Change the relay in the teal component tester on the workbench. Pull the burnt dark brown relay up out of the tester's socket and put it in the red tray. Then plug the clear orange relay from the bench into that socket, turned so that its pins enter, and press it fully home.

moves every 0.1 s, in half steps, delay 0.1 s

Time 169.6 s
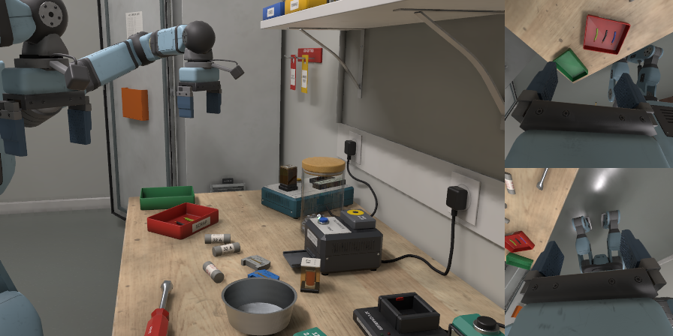C514 R429532423500600500445500416094e362499350 L471535547500600500445500416094e419495633

hold
L504500501
L515502508498502498500
L537508517496504499500e505528507
L560514528494506497500e513546506
L580524540494508497500e517560508
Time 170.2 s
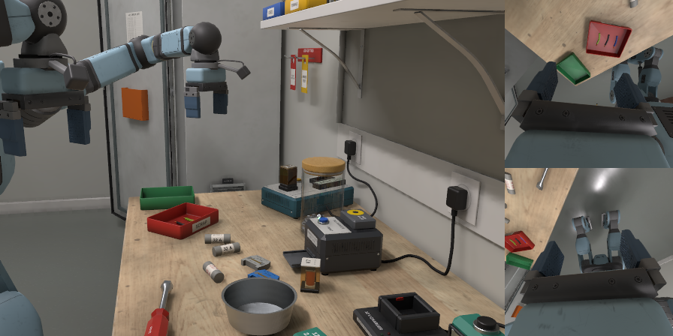C514 R429532423500600500445500416094e362499350 L479537551501600497443498418094e420500634

L593534548494510497500e523566503
L601546551494514497500e530572496
L603558551498516496500e537578489
L603568545502518498500e546574480
L597572536504522499500
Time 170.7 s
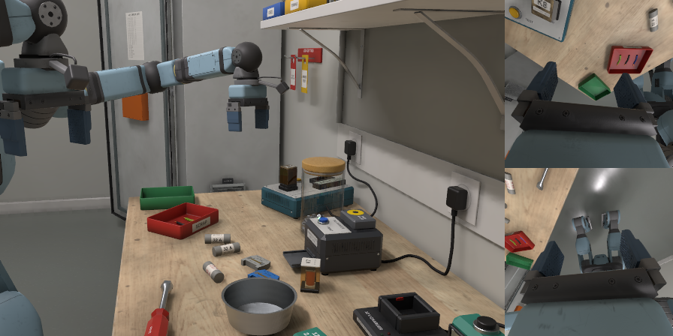C514 R429532423500600500445500416094e362499350 L504548563503600492433496426094e427516633

L586570527506522499500e548558468
L575564520508520501500e546546466
L560552512510520501500e542530466
L545538506508516499500
L531524504506510499500
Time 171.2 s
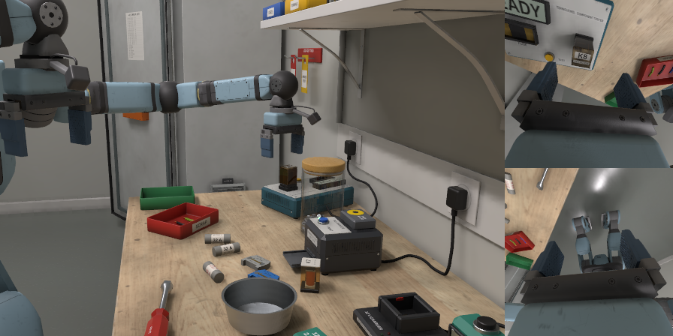C514 R429532423500600500445500416094e362499350 L526566569500600498419499441094e441532622

L514512502504506499500
L504502499
hold
hold
hold
L502514500500500500468
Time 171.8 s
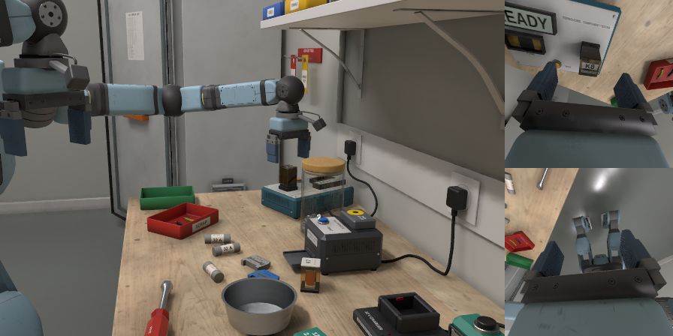C514 R429532423500600500445500416094e362499350 L527568569500600500418500443094e442533621

L504528498
L502546498
L500558500
L500550500
L500534500
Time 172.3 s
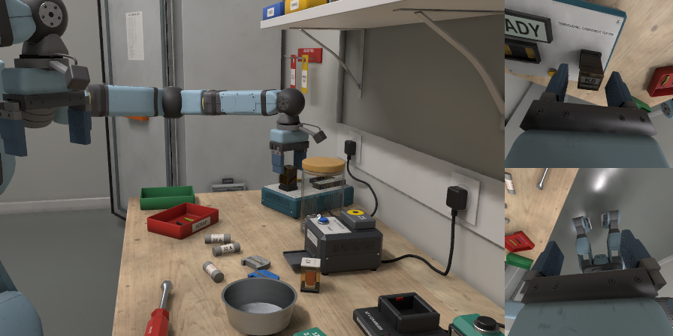C514 R429532423500600500445500416094e362499350 L528577569500600500418500443062e442535621

L500516500
hold
hold
L500500500500500500460
L500500500500500500460
L500500500500500500460
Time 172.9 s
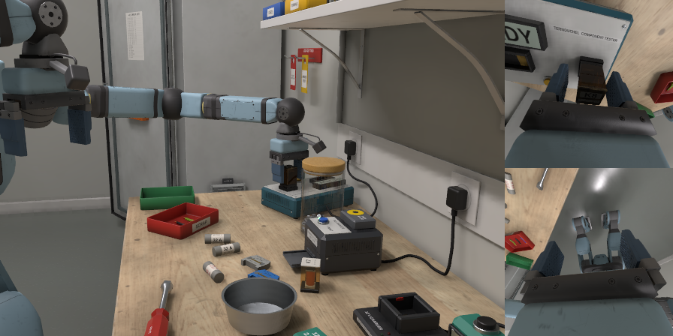C514 R429532423500600500445500416094e362499350 L528582569500600500418500443062e442536621

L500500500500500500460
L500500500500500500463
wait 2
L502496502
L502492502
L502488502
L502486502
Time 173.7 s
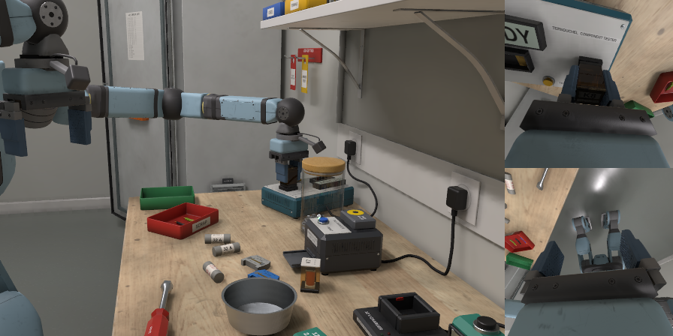C514 R429532423500600500445500416094e362499350 L528582569500600500418500443034e442536621

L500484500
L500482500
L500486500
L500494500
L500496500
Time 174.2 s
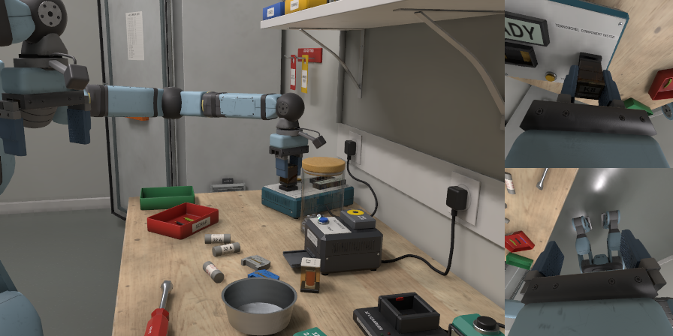C514 R429532423500600500445500416094e362499350 L528578569500600500418500443034e442535621

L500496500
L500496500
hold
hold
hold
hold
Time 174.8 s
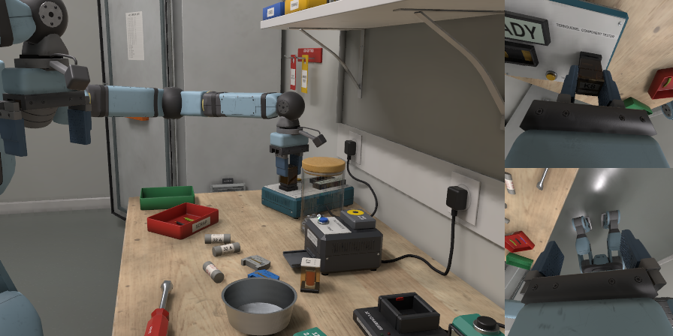C514 R429532423500600500445500416094e362499350 L528578569500600500418500443034e442535621

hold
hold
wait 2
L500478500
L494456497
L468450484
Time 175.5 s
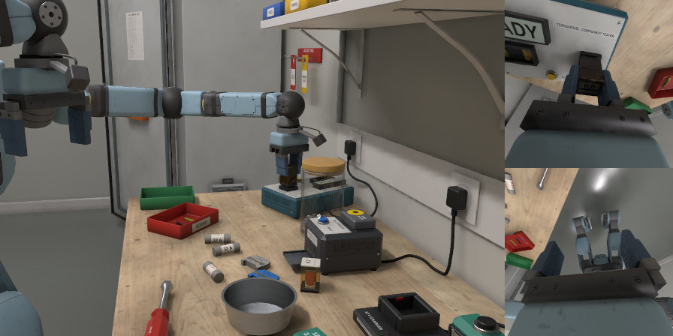C514 R429532423500600500445500416094e362499350 L528576569500600500418500443033e442535621

L438456470500502500500
L414476461500506502500
L401496454500506502500
L397504451498506502500
L395506451498506502500
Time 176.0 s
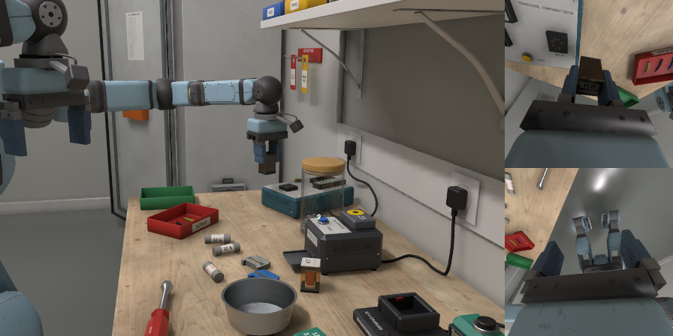C514 R429532423500600500445500416094e362499350 L510567561500600501416501446033e436528627

L395506451500506500500
L395508449500506500500
L399516451498506502500
L403528452498504502500
L410542457498504502500
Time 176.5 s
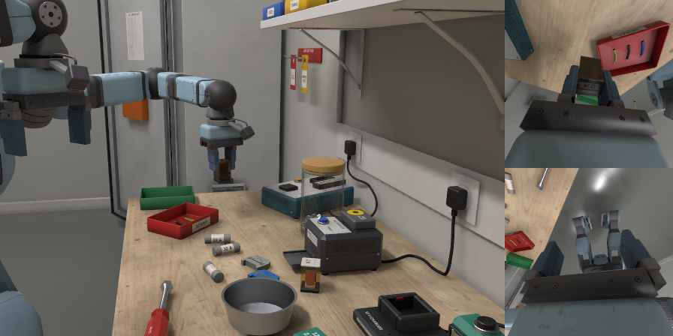C514 R429532423500600500445500416094e362499350 L481570547500600500413501451033e428521632

L420550462500504502500
L442546471
L463534483498502500500
L483518492
hold
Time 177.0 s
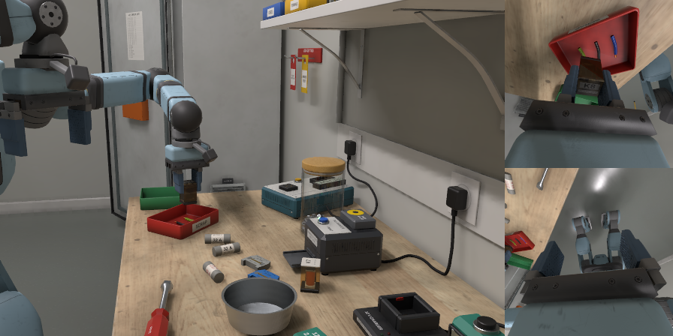C514 R429532423500600500445500416094e362499350 L462582538500600500412500453033e429522632

hold
hold
hold
L500518502
L499536504
L501544506502498500500
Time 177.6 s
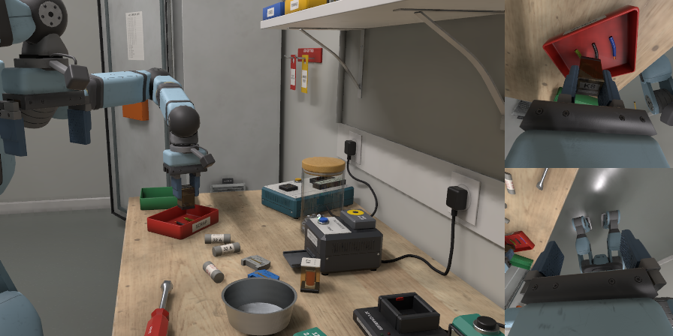C514 R429532423500600500445500416094e362499350 L462586538500600500412500453033e429522631

L501542506
L500528502
L500514500
hold
L500500500
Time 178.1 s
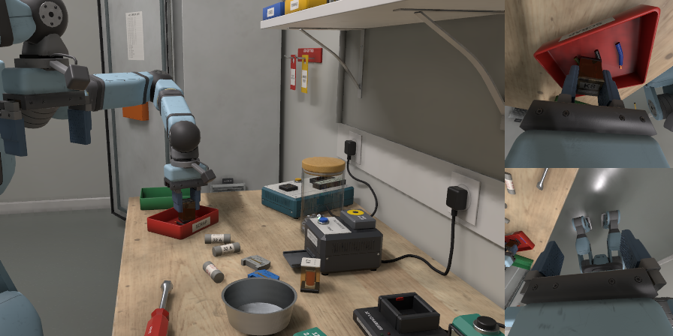C514 R429532423500600500445500416094e362499350 L462593539500600501412500452033e430524631

hold
hold
L500500500500500500529
hold
hold
hold
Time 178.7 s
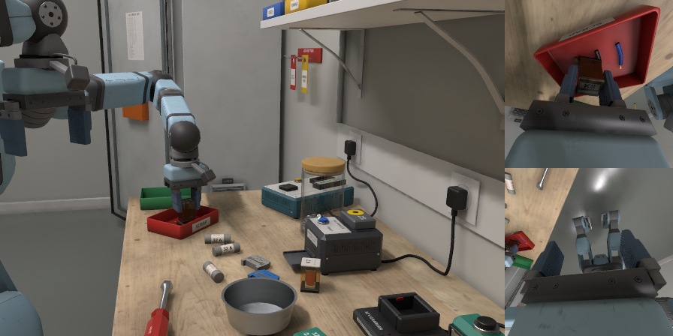C514 R429532423500600500445500416094e362499350 L462593539500600500412500452048e430523631

hold
hold
L500488500
L500464500
L507438491498496500500
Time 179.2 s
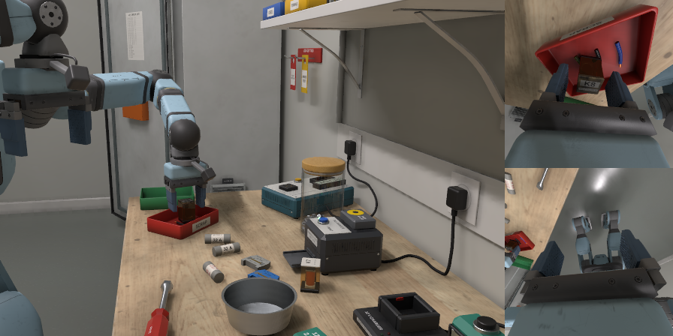C514 R429532423500600500445500416094e362499350 L462589539500600500412500452062e430522631

L519418475498492498500
L538430449497484494500
L560468422495474491500e573574440
L576496403493468489500
L579504397493468489500
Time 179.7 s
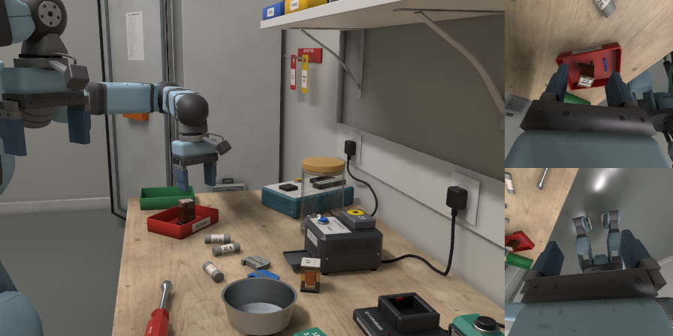C514 R429532423500600500445500416094e362499350 L473576525505600497421502439062e438531625

L575506397493468489500
L575504397492466487500
L576504399490466487500e558548400
L578506399491468489500e551538399
L578506399493468489500e547532393
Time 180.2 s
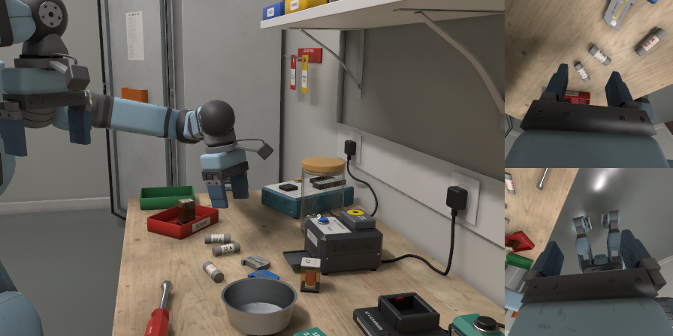C514 R429532423500600500445500416094e362499350 L494577497517598493444504417062e458550598

L576504399492466487500
L576506399492466487500
L578508399492468487500
L574516404493472489500
L569530408493478491500
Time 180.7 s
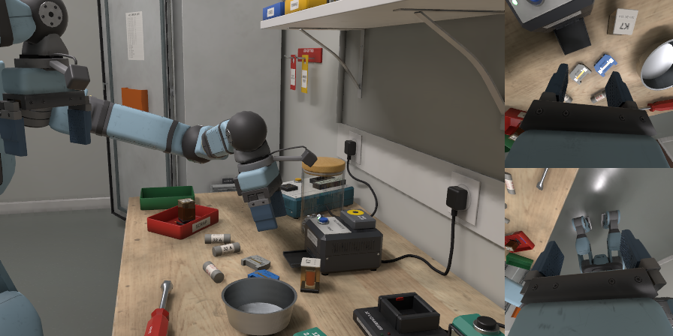C514 R429532423500600500445500416094e362499350 L517578467530595494475501403062e469558561

L557540424495486493500e508506418
L540538448
L522526471
L509514489
hold
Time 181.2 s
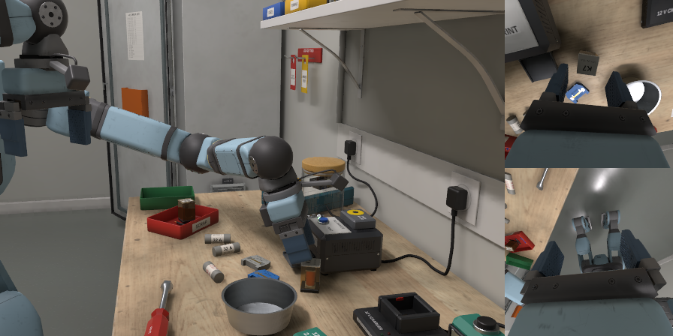C514 R429532423500600500445500416094e362499350 L526586454533594494481500402062e470559547

hold
hold
hold
L504512503500498500500
L511524507
L517542504
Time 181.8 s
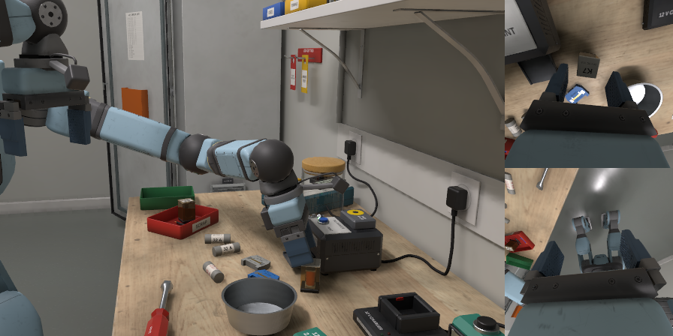C514 R429532423500600500445500416094e362499350 L527588455533594494482500402062e470560547

L520554499
L518548498
L512532498
L504516499
hold
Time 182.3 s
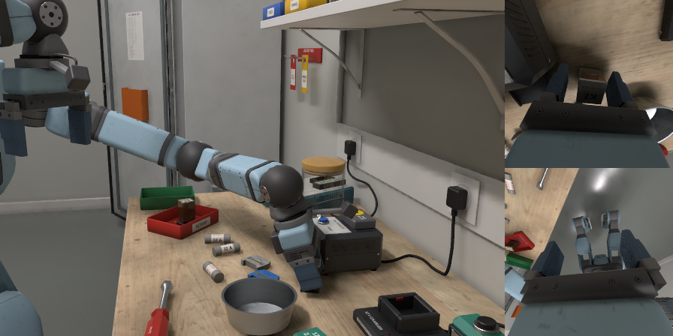C514 R429532423500600500445500416094e362499350 L531599455533594494482500402062e468563546

hold
L502498500500500500460
L502498500500500500460
L500500500500500500460
L498500500500500500465
L498498500
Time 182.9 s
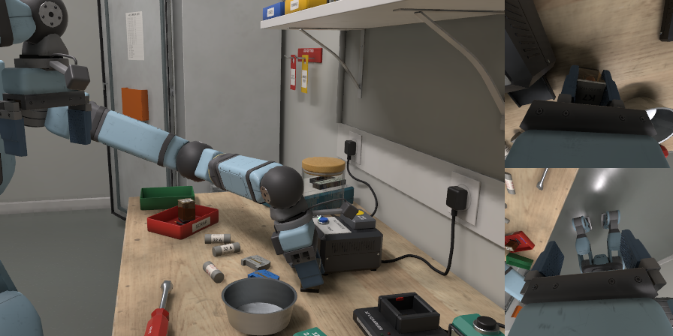C514 R429532423500600500445500416094e362499350 L531599455533594494482500402033e468564545

L488482502
L474458503
L459432507
L449416513500502500500e510470531
L449416539500508500500
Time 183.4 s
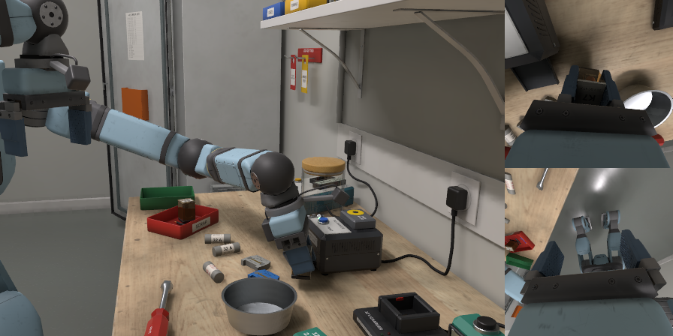C514 R429532423500600500445500416094e362499350 L526590456534594494482500402033e469562549

L456428566500514502500
L472454592500518502500
L486480611500522500500
L495492618500526500500
L497496619502526502500
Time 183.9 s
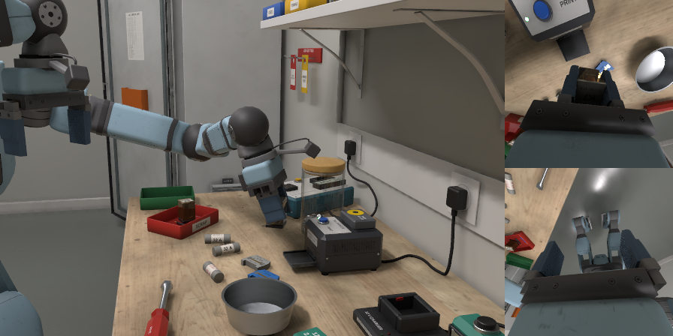C514 R429532423500600500445500416094e362499350 L516574479533594488466500406033e466555579

L497498619502526502500
L497496617500526500500
L497496617500526500500
L497496617500526502500e440448601
L497496615500526502500e437440593
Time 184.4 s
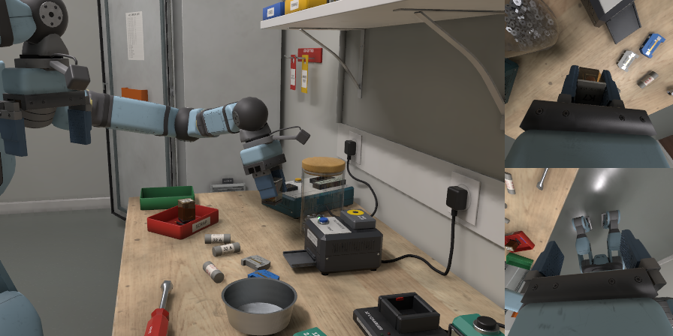C514 R429532423500600500445500416094e362499350 L515574509529594481445500416033e455547604

L497496615500526500500e434434585
L497496617500526500500
L499496617500526500500
L507498614500524500500
L518502611500522500500
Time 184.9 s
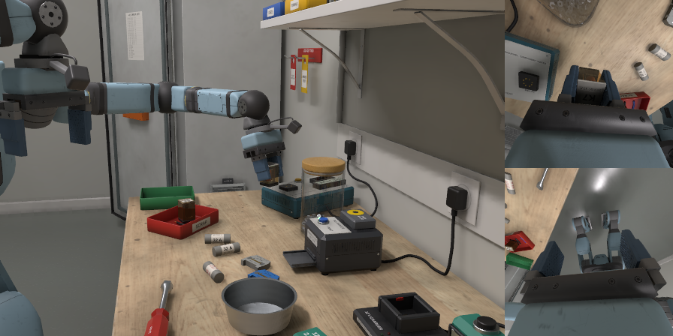C514 R429532423500600500445500416094e362499350 L515572544522594474424500435033e433526629

L541510598502516502500
L559518579502508502500
L557520553
L542514531
L522506513
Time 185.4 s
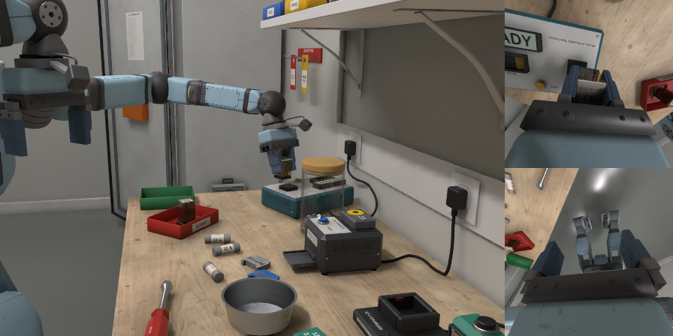C514 R429532423500600500445500416094e362499350 L527576566518594472418499443033e433526629

L506500503
hold
hold
hold
L500506498
L502510498500502498500
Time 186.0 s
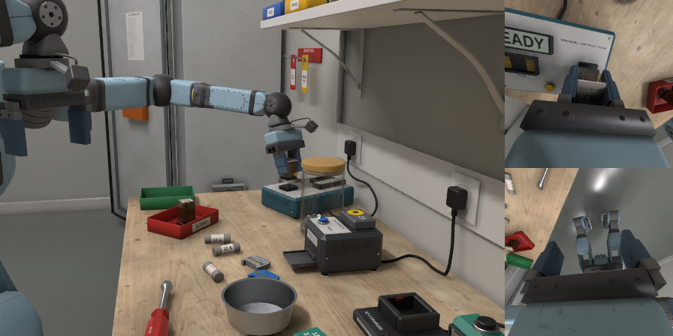C514 R429532423500600500445500416094e362499350 L529576567519594473418500442033e433526629

L502514500
L500514500
L498514500
L498512500
L500512500
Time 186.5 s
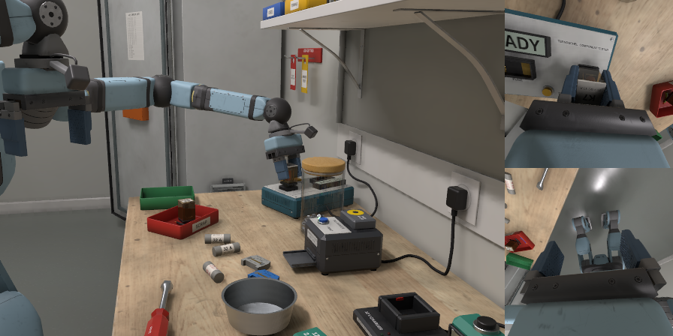C514 R429532423500600500445500416094e362499350 L529580567520594472418500443033e433527629

L500512498
L500516500
L500522500
L502528500
L502534500
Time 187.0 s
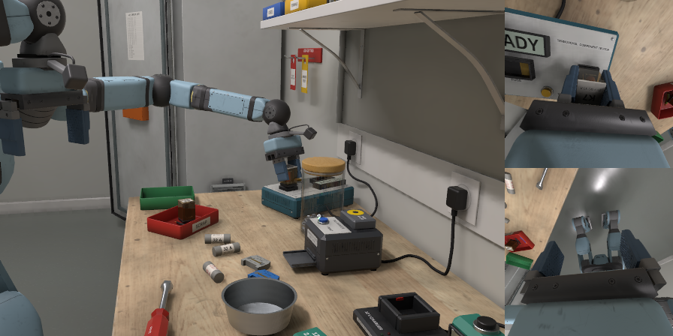C514 R429531423500600500445500416094e362499350 L529581567520594472418501443033e433527629

L502540500
L502546500501500504500
L502550500
L502554500
hold
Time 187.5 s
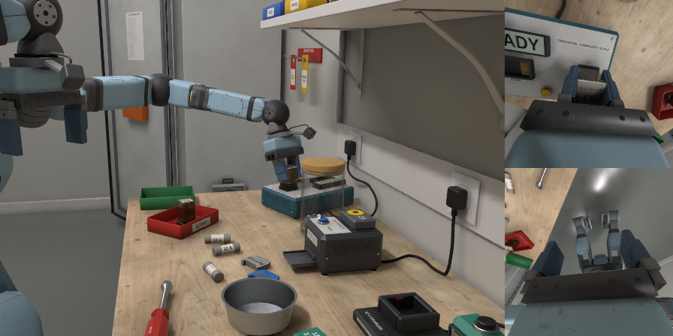C514 R428531423500600500445500416094e362499350 L529581567521594472418501443034e433527629

hold
hold
L500546498
L500540498
L500534498
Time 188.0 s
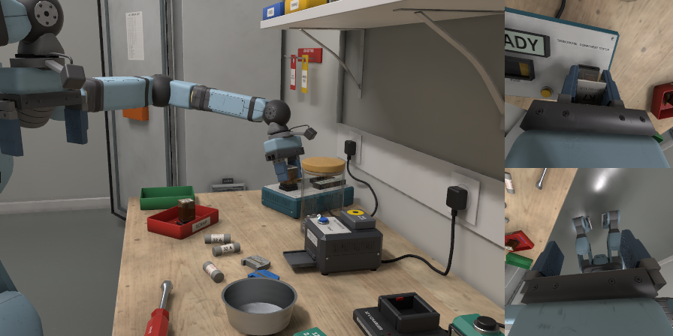C514 R428532423500600500445500416094e362499350 L529581567520594472418501443033e433527629

L500528498
L502522498
L502516498
L502510498
L502504498
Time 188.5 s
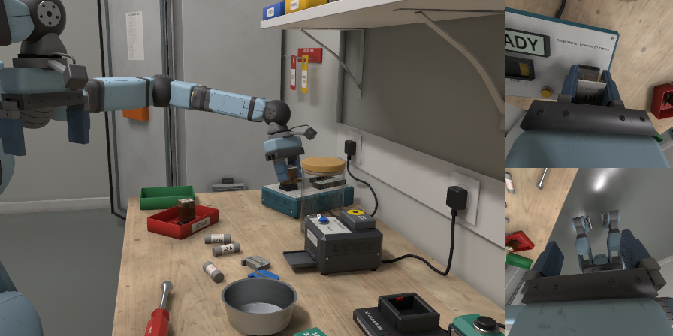C514 R429531423500600500445500416094e362499350 L529581567520594472418500443033e433527629

L502498498
L502494498
hold
hold
L500494500
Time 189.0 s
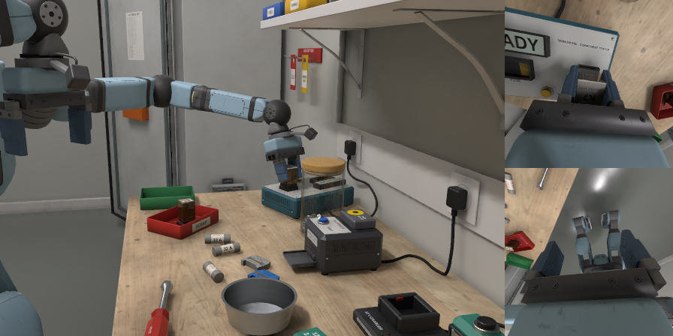C514 R429532423500600500445500416094e362499350 L529581567520594472418500443033e433527629

hold
L500498500500500500500
hold
hold
hold
L500500500500500500500
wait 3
L500500500500500500529
hold
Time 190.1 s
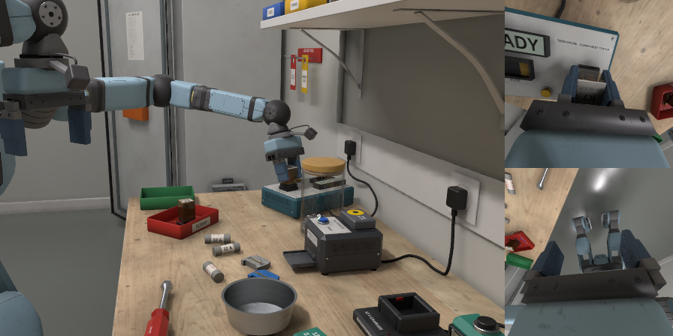C514 R429532423500600500445500416094e362499350 L529581567520594472418500442033e433526629

hold
hold
hold
L500484500500502502500
L498458502
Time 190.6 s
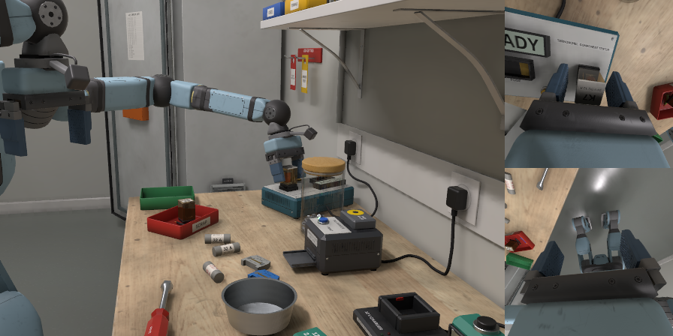C514 R429532423500600500445500416094e362499350 L529580567520594472418500443062e433527629

L492428503
L484406502
L457418495
L422446486
L415470483
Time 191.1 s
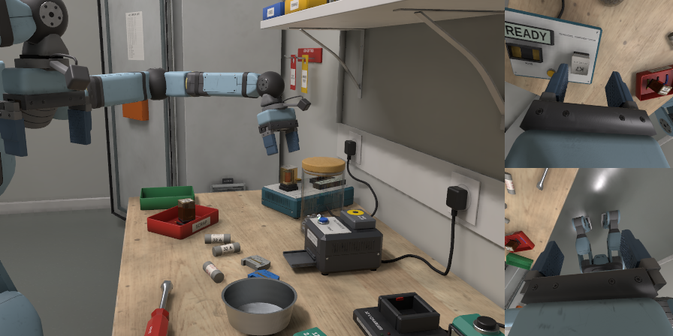C514 R429532423500600500445500416094e362499350 L522561567520594472418500443062e429521632

L434484486
L462496491500500502500
L487502496
hold
hold
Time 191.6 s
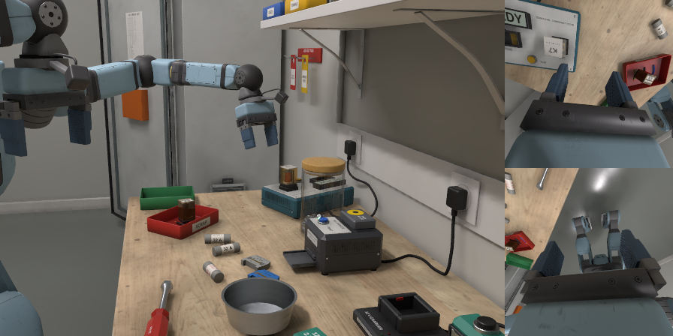C514 R429532423500600500445500416094e362499350 L510558564519594472418500443062e420512636

L498500500
hold
hold
hold
hold
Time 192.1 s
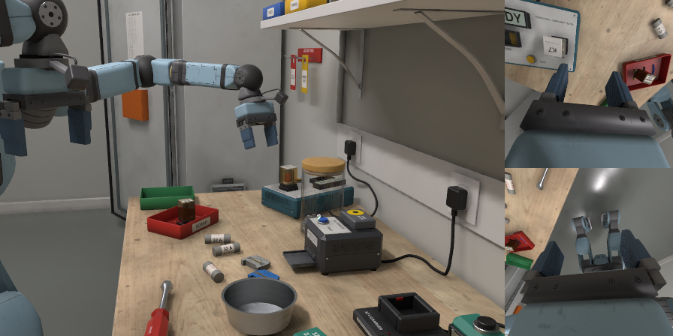C514 R429532423500600500445500416094e362499350 L509558564519594472418500443062e420512636

hold
hold
hold
hold
hold
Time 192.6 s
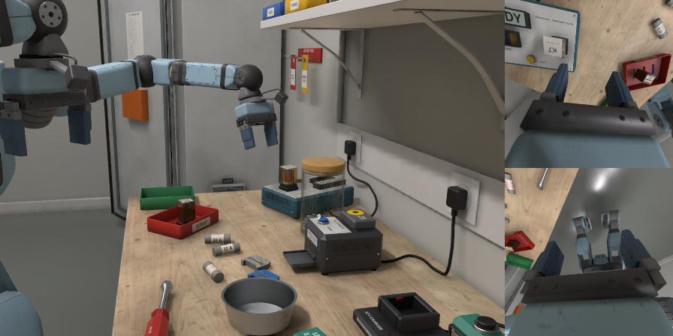C514 R429532423500600500445500416094e362499350 L509558564519594472418500443062e420512636

done
